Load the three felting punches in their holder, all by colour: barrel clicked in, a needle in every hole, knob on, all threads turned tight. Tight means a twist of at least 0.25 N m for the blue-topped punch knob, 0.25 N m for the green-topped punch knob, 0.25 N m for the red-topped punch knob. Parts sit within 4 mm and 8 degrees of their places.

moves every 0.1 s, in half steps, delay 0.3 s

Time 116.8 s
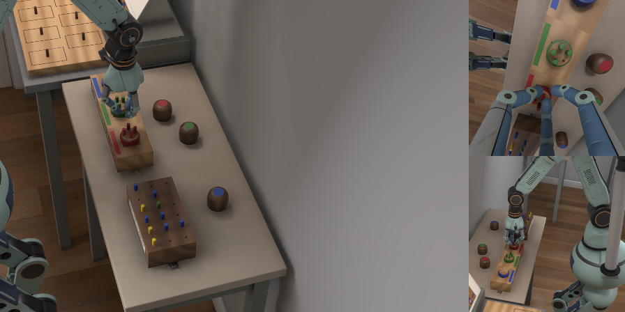C546 R463824592500600501599500517016t500484646i514508647m486508647e415694562

R541502398498496500500
R541502398498496500500
R543500398500496500500
R540500400500496500500
R541502396498496500500
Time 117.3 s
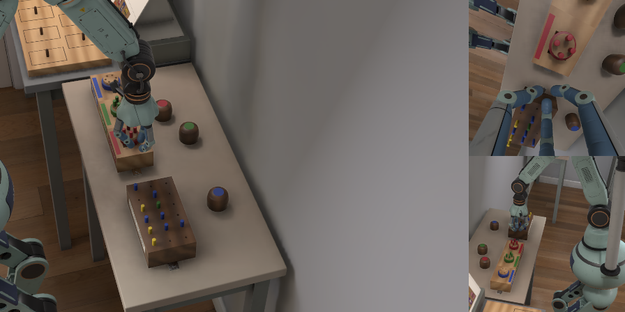C546 R473824563500600501598500521016t500484646i514508647m486508647e419694553

R538512407
R530530427498496500500
R521540452
R510540479
R502530496
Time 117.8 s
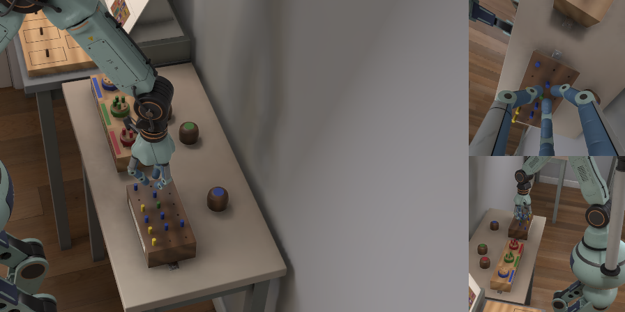C546 R484825536500600501597500524016t500484646i514508647m486508647e426698542

R498522502
R498514502
hold
hold
hold
